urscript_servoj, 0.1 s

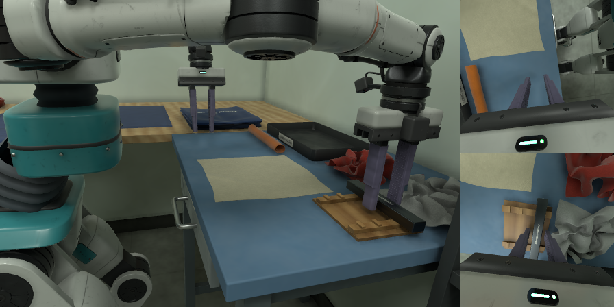R joints 95 42 -101 65 -83 85 -64, 578 -337 848, 0 0 -100, 100 -6 0, 40. L joints 115 44 -112 125 -74 65 -19, 357 114 886, -1 -21 -98, -100 6 0, 36. Torso joints 289. Base. Camera 163 -715 1087, 30 90 -31, 95 -31 3
servoj([1.6562, 0.7309, -1.7555, 1.1304, -1.4553, 1.4804, -1.1174]) # right
rq_move(176) # right
servoj([2.0055, 0.7764, -1.9634, 2.1757, -1.2919, 1.1388, -0.3368]) # left
rq_move(183) # left
set_torso([0.289])
set_base([0.000, 0.000, 0.0000])

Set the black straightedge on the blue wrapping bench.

rq_move(255) # right
set_base([0.000, 0.000, -0.0001])
